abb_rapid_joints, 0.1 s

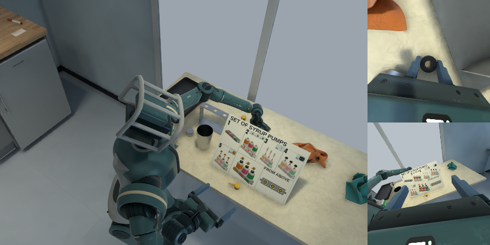R joints 30 56 32 143 -75 78 16, 320 -211 444, 64 73 -23, 75 -67 -3, 110. L joints 76 54 -95 61 -70 63 -67, 554 391 19, 13 -32 -94, -91 -40 1, 39. Torso joints 381. Base. Camera 238 -767 1420, -5 67 -74, 100 9 1
T_ROB_R: MoveAbsJ [29.7,56.1,32.0,142.6,-75.5,77.6,16.4], vmax, fine, tool0;
T_ROB_R: g_MoveTo 110.0;
T_ROB_L: MoveAbsJ [76.1,54.4,-95.0,60.7,-69.5,63.2,-67.1], vmax, fine, tool0;
T_ROB_L: g_MoveTo 38.9;
Set_torso [381.3];
Set_base [0.0,0.0,0.0];

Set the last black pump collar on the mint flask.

T_ROB_R: MoveAbsJ [29.7,56.0,32.0,142.6,-75.5,77.6,16.4], vmax, fine, tool0;
T_ROB_L: MoveAbsJ [76.8,54.8,-94.9,61.4,-69.7,63.7,-66.6], vmax, fine, tool0;
T_ROB_L: g_MoveTo 32.9;
